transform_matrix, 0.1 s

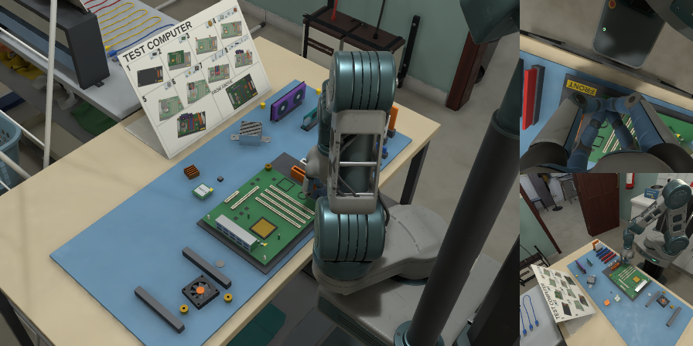R 312 -59 59, 0 0 -100, 42 91 0, 0, tips 0 -9 155, 9 0 155, 0 10 155, -9 0 155. Base. Camera -167 724 1070, 46 -52 -72, -75 -66 1
matrix: -0.910 0.415 0.005 0.312 0.415 0.910 -0.003 -0.059 -0.005 0.000 -1.000 0.059; gripper: 0.000; thumb: 0.000 -0.009 0.155; index: 0.009 0.000 0.155; middle: 0.000 0.010 0.155; ring: -0.009 0.000 0.155
base: 0.000 0.000 0.000

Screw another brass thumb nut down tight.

matrix: -0.566 0.824 -0.002 0.313 0.824 0.566 0.002 -0.058 0.002 0.000 -1.000 0.047; thumb: 0.000 0.016 0.137; index: -0.030 0.000 0.123; middle: 0.000 -0.027 0.124; ring: 0.030 0.000 0.123
